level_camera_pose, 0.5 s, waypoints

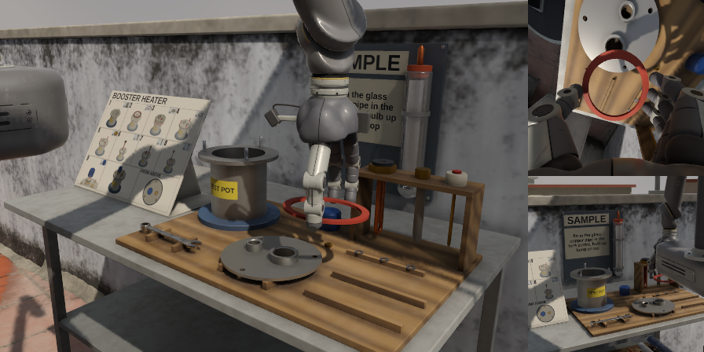R 102 244 747, 0 100 0, 35 -1 94, 111, tips 0 -69 176, 30 64 178, 0 65 179, -30 63 178. Base. Camera 385, 0 26 97, 100 0 0
R525561437500600500535499594111t500500500i500500500m500500500r500500500 B500500500

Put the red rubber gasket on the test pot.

R505541474500600500496500600108t500501500m500499500
